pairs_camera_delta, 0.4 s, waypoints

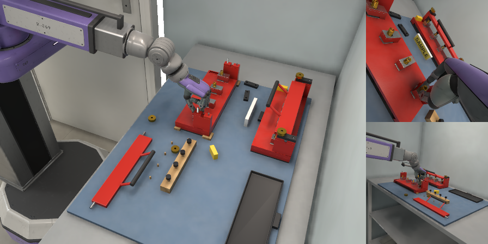R 48 -42 1104, -1 83 56, 100 4 -4, 0, tips 15 36 122, 16 62 122, 6 33 78, -8 30 70, -18 30 62. Base. Camera 820, 0 -72 -69

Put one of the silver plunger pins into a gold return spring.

position x=+0 y=-16 z=-15 rotation rx=+0.0 ry=+0.3 rz=+0.4 grip=+13 thumb thumb_x=+0 thumb_y=-12 thumb_z=+0 index index_x=-1 index_y=+8 index_z=+1 middle middle_x=+0 middle_y=+2 middle_z=+5 ring ring_x=+0 ring_y=+1 ring_z=+4 little little_x=+0 little_y=+1 little_z=+2 | base forward=+0 left=+0 turn_left=+0.0
